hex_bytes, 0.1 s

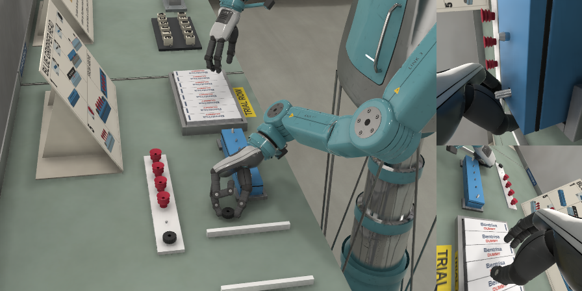R 32 674 1442, 0 100 0, -53 0 -85, 46, tips 15 16 124, 21 77 125, 4 77 125. L 41 790 982, -6 71 -70, 100 0 -9, 12, tips 15 -27 124, 16 -62 125, 7 -44 63. Base. Camera 805, 2 54 84, 100 -3 0

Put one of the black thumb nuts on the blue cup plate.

80080080080080080083B80080080080080080080080080080D806810800800800FFF800800800800800800800800800800800800
